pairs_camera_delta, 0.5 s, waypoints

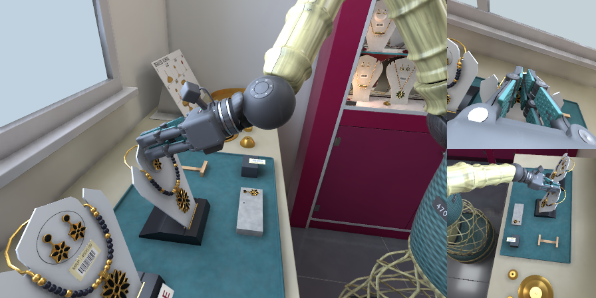R -136 -8 471, -91 29 30, 13 -49 86, 9. Base. Camera 457, 4 -87 -50

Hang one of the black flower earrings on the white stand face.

position x=-4 y=+2 z=+1 rotation rx=+0.0 ry=-0.1 rz=+0.0 grip=-9
